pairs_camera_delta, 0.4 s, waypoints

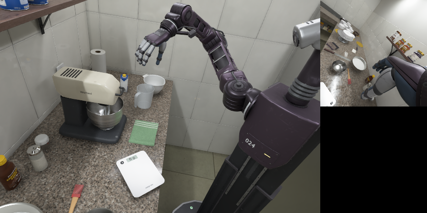R -31 -159 681, -31 83 46, -62 19 -76, 67, tips 13 2 106, 18 81 106, 3 82 106, -10 81 102, -24 83 88. Camera 1714, 13 -79 -61

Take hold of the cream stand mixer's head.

position x=-61 y=+20 z=+82 rotation rx=-8.1 ry=-5.5 rz=+10.9 grip=-3 thumb thumb_x=+0 thumb_y=+0 thumb_z=-1 index index_x=+0 index_y=-2 index_z=-1 middle middle_x=+0 middle_y=-5 middle_z=-1 ring ring_x=+0 ring_y=-6 ring_z=+0 little little_x=+0 little_y=-7 little_z=+3
